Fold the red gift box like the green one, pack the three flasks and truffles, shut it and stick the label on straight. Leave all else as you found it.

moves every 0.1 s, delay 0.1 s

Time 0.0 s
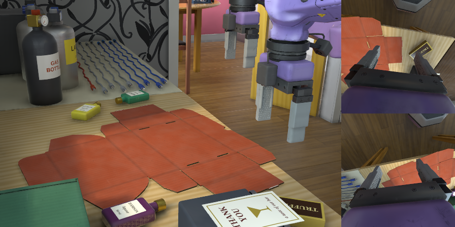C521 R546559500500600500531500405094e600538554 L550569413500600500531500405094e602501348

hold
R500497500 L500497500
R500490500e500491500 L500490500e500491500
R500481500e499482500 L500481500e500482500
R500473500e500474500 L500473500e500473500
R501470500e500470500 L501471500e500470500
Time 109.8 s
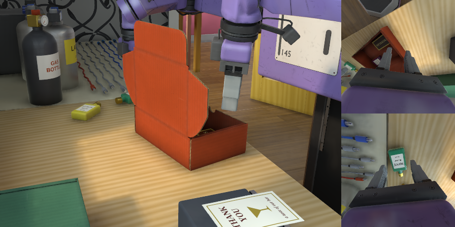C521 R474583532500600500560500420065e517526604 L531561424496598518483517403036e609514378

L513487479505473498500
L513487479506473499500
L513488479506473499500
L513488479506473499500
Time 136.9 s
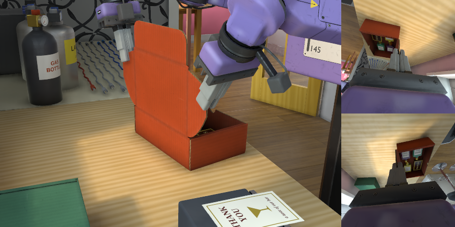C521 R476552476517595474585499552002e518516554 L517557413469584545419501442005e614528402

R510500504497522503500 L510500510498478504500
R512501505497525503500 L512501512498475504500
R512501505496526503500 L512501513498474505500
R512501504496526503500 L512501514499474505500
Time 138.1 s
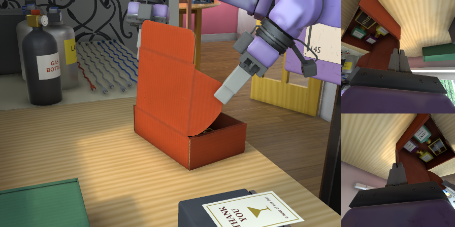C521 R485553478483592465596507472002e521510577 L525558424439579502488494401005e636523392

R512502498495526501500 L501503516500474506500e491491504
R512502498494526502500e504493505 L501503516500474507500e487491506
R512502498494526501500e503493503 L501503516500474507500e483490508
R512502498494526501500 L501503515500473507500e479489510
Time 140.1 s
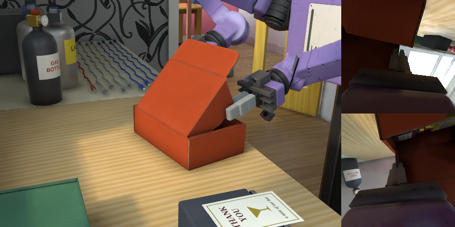C521 R501565482426548454551496414002e522510584 L530572439421525444559504419005e611522405

hold
hold
R500499500500499500520
hold
hold
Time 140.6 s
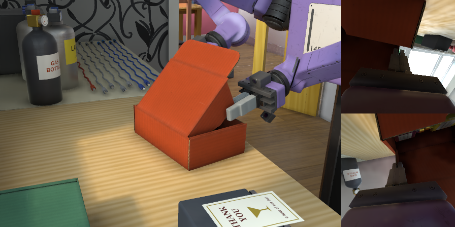C521 R502565482426548453552496414019e522510584 L530572439421525444559504419005e611522405

hold
R501499501501500500500
R509493507503497502500
R516487516507494503522
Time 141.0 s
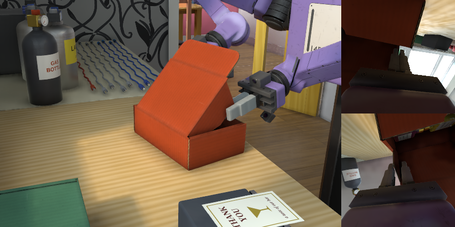C521 R502565482426548453552496415022e523510585 L530572439421525443559504419005e611522405

R511483526512491501500
R500483532518490497500
R488483535522490494500
R484483534523489492540
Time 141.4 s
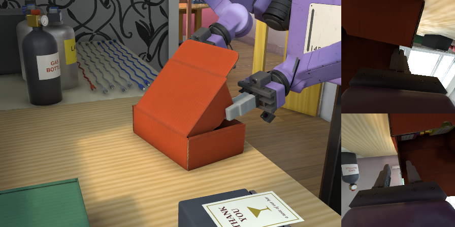C521 R504560489430554453559507420044e528509596 L530572439421525444559504419002e611522405

R487479524523487493500
R492476511522485494500
R497472499521483495500
R499470493520482496500e501480487
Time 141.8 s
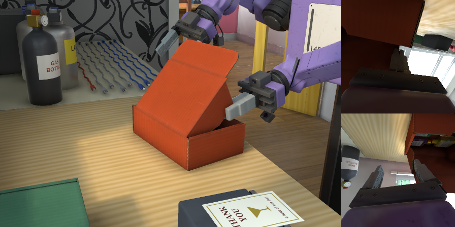C521 R500554497440569460570521432084e532508602 L530572439421525444559504419002e611522405

R501469490520481496500e499479482
R501469490520481496500
R501468489520481497500
R501469489519481497500
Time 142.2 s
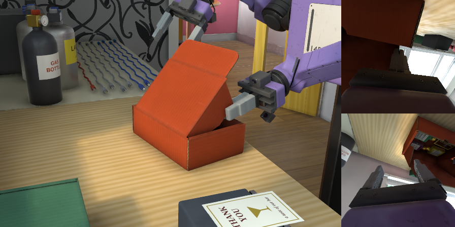C521 R500544494452581466584531455084e532501596 L530572439421525444559504419002e611522405

R501472487519480496500
R501476485518480495500
R502485479517479493500
R504494473515479492500
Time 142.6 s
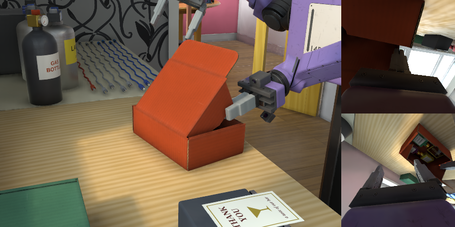C521 R501536490461588473591534477084e532494587 L530572439421525444559504419002e611522405

R505502469513478490500
R506506466512478490500e489499454
R506508466512478489500
R506508466512478489500
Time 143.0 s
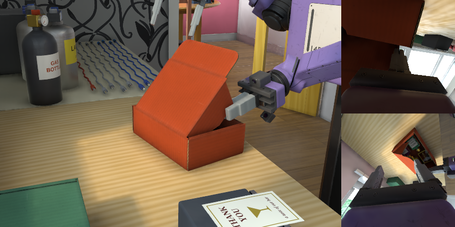C521 R502537480477595480597524507084e529492573 L530572439421525444559504419002e611522405

R506508466512478489500
R506508466512478489500
R506508466512478489500
R506507466512478489500
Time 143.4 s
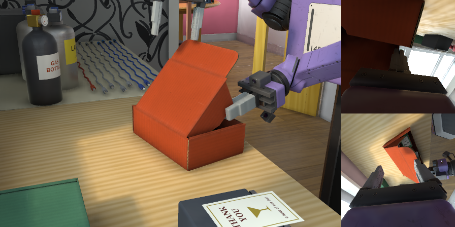C521 R504539471491599488595512529084e528494556 L530572439421525444559504419002e611522405

R506507466512478489500
R505506468511479490500
R504505477508485493500
R502503486
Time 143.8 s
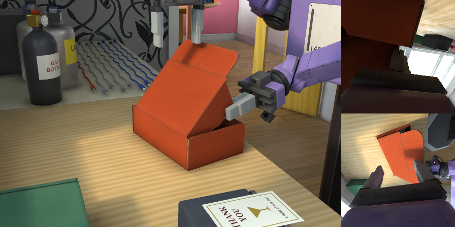C521 R506541461504600501586496550084e531498537 L530572439421525444559504419002e611522405

hold
hold
hold
hold
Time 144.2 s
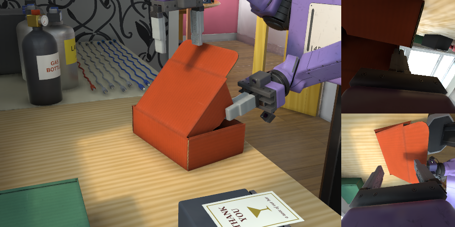C521 R506541458506600504584493554084e531499534 L530572439421525444559504419002e611522405

R506508504501499498500
R511517508503498496500e493507509
R516526512505498492500
R517531512507499489500
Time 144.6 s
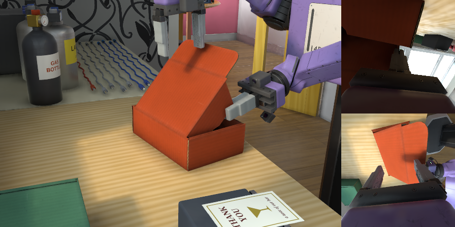C521 R508545460509599506583489555084e530500536 L530572439421525444559504419002e611522405

R517532512507500489500
R516534510506500491500
R510534507
R504532503500500500490
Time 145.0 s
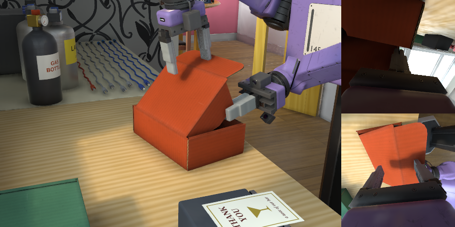C521 R513554463519597512581477554083e528503536 L530572440420523444558504419002e611522405

R498528499496500506500
R494523496493500511489e491506516
R492519495492500513500e492504516
R490517494493500512500e493505513
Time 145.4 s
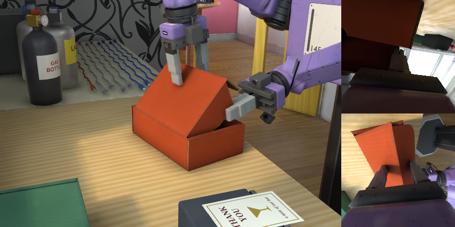C521 R512560463512599508582486555064e526505540 L530572439421524443559504419002e611522405

R491513495495500509500
hold
R497505498
R498503499499500501500
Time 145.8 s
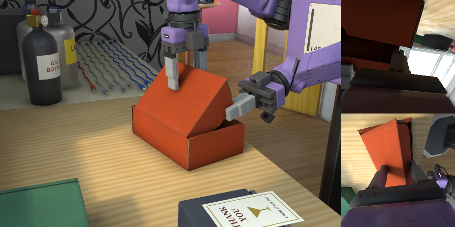C521 R510563461505600504583494555064e525506542 L530572439421524443559504419002e611522405

hold
hold
L500499500500500500512
hold
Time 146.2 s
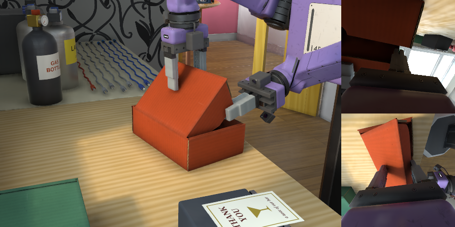C521 R510563461505600503583494556064e525506542 L530572439421524443559504419014e611522405

L500500500
hold
L500501500
L504500500
L510498502
L519495507
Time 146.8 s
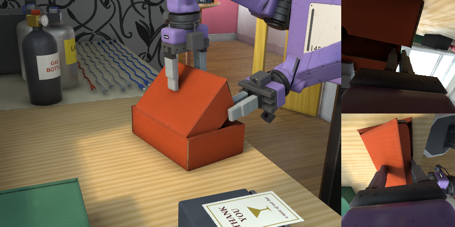C521 R510563461505600503583494556064e525506542 L531572440421524443559504419014e611522405

R499502500499500501500 L528493510
R500503500498500502500 L536493497
R500505500497500505500 L539495478500501499500
R502510502494500510500 L529496465497504494500
